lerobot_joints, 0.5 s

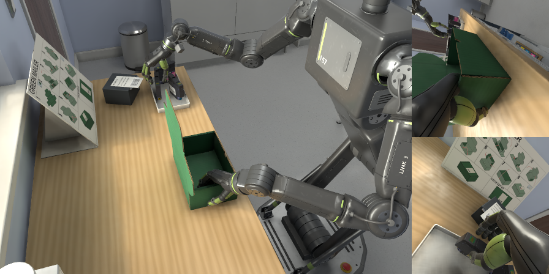R joints 23 35 13 84 -145 77 170, 529 -478 892, 1 1 -100, 100 -8 1, 34, tips 15 22 125, 21 71 125, 4 71 126, -12 72 121, -27 74 109. L joints 20 30 -33 101 -125 55 108, 493 104 825, 56 -2 -83, 1 100 -1, 5, tips 15 -38 124, 21 -58 124, 5 -58 125, -13 -58 122, -27 -58 109. Torso joints 454. Base. Camera 684 717 1641, -21 -72 -66, -96 29 -1
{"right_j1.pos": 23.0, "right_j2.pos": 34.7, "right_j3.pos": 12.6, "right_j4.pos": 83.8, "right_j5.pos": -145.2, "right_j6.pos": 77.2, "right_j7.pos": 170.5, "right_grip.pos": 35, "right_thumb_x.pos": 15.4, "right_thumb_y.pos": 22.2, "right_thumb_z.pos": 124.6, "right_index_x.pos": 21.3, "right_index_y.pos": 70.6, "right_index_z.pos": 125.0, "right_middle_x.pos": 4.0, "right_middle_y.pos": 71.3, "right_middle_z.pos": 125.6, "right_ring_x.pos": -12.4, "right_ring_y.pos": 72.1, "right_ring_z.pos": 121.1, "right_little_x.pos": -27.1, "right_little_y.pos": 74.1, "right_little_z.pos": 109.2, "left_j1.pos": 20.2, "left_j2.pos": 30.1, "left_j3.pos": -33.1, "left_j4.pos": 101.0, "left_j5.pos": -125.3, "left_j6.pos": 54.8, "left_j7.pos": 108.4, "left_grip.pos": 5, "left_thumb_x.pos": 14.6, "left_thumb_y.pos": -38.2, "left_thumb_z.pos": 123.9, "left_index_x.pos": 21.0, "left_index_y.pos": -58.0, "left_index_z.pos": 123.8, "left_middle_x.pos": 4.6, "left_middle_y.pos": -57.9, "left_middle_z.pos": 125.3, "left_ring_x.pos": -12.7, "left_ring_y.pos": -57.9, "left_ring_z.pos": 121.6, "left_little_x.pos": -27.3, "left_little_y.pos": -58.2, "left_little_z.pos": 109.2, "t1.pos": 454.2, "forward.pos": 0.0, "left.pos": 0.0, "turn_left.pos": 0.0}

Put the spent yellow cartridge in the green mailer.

{"right_j1.pos": 21.7, "right_j2.pos": 33.8, "right_j3.pos": 12.6, "right_j4.pos": 82.3, "right_j5.pos": -145.6, "right_j6.pos": 74.4, "right_j7.pos": 169.6, "right_grip.pos": 35, "right_thumb_x.pos": 15.4, "right_thumb_y.pos": 21.8, "right_thumb_z.pos": 124.5, "right_index_x.pos": 21.4, "right_index_y.pos": 70.6, "right_index_z.pos": 125.0, "right_middle_x.pos": 4.0, "right_middle_y.pos": 71.2, "right_middle_z.pos": 125.6, "right_ring_x.pos": -12.1, "right_ring_y.pos": 72.0, "right_ring_z.pos": 121.2, "right_little_x.pos": -26.3, "right_little_y.pos": 74.1, "right_little_z.pos": 109.2, "left_j1.pos": 19.4, "left_j2.pos": 30.0, "left_j3.pos": -33.3, "left_j4.pos": 100.4, "left_j5.pos": -125.7, "left_j6.pos": 53.4, "left_j7.pos": 107.4, "left_grip.pos": 0, "left_thumb_x.pos": 16.7, "left_thumb_y.pos": -56.2, "left_thumb_z.pos": 116.8, "left_index_x.pos": 20.6, "left_index_y.pos": -54.4, "left_index_z.pos": 122.5, "left_middle_x.pos": 4.8, "left_middle_y.pos": -52.9, "left_middle_z.pos": 123.1, "left_ring_x.pos": -11.9, "left_ring_y.pos": -54.7, "left_ring_z.pos": 120.9, "left_little_x.pos": -27.5, "left_little_y.pos": -56.5, "left_little_z.pos": 108.4, "t1.pos": 454.0, "forward.pos": -0.1, "left.pos": 0.2, "turn_left.pos": 0.0}
